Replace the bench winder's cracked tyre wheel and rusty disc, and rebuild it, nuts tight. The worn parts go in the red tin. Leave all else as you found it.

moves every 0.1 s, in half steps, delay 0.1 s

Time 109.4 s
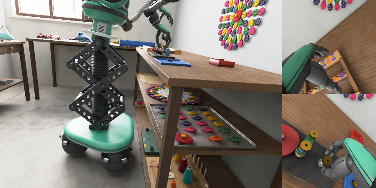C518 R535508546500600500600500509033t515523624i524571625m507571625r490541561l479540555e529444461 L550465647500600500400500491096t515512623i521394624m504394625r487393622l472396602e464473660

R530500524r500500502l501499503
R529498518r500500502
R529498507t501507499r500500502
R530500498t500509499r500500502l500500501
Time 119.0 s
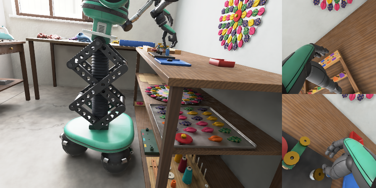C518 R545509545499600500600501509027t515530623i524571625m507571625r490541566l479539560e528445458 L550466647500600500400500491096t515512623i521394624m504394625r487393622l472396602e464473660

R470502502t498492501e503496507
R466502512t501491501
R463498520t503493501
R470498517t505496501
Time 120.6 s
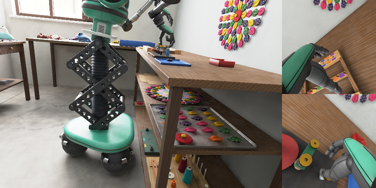C518 R544509551499600500600501509037t518519625i524571625m507571625r490541566l479539560e530446465 L550466648500600500400500491096t515512623i521394624m504394625r487393622l472396602e464473660

R508500468t495504499
R497500468t494501500
R486500473t495498500
R478500479t497497501
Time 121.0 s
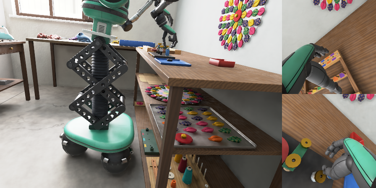C518 R546509546500600500600500509028t515528623i524571625m507571625r490541566l479539560e528444459 L550466647500600500400500491096t515512623i521394624m504394625r487393622l472396602e464473660

R474500490t499495501
R472500501t500495501
R469500514t502495501
R466500521t503496501
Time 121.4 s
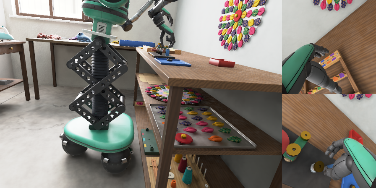C518 R541509543500600500600500509032t511524624i524571625m507571625r490541566l479539560e527445457 L550465647500600500400500491096t515512623i521394624m504394625r487393622l472396602e464473660

R471498519t505498501
hold
R496500502t501501499
Rt500501499
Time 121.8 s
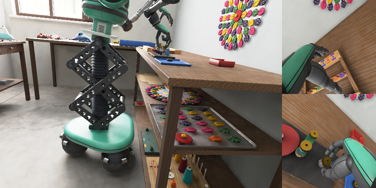C518 R536509547500600500600500509035t515521625i524571625m507571625r490541566l479539560e529446461 L550466648500600500400500491096t515512623i521394624m504394625r487393622l472396602e464473660

Rt500502499
Rt500505500i500496500m500496500
Rt500504500
Ri500496500m500496500
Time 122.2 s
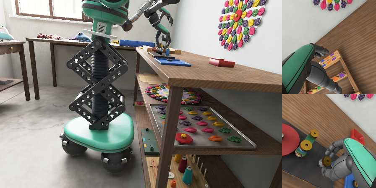C518 R536509547500600500600500509032t515523624i524571625m507570625r490541566l479539560e529446461 L550465647500600500400500491096t515512623i521394624m504394625r487393622l472396602e464473660

Rt500503500i500496500m500496500
Rt500503500i500496500m500496500
Rt500503500i500496500
R498500501i499500500m500499500l500500499
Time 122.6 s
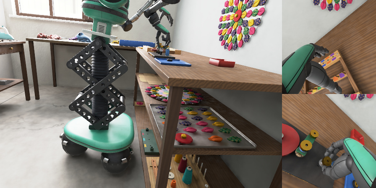C518 R536509547500600500600500509024t515527624i524565625m507565625r490541566l479539560e529446461 L550465647500600500400500491096t515512623i521394624m504394625r487393622l472396602e464473660

Rt501508498i499498499m499497499r500500498l500501498
Rt501513496i499495498m499495497r500500497l501500497
Rl501501497
R500500500500526500500t501513497i499493499m500493498r500500497e509500526
R500500500500564500500t501512497r500500497l501500497e516510563
